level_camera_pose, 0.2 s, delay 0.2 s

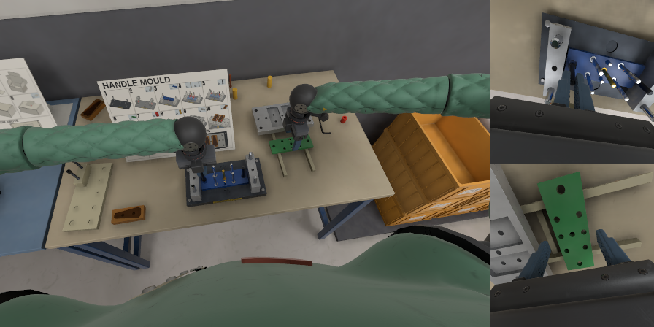R 178 746 536, 0 100 1, 19 1 -98, 74. L -143 702 371, 0 100 1, 99 0 15, 8. Base. Head -9 60. Camera 1655, 0 87 50, 100 0 0
R544686384500600501519501402074 L464676343500600501599500515008 B500500500 E500500

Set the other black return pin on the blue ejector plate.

R545692384 L465680343500600501599500515000
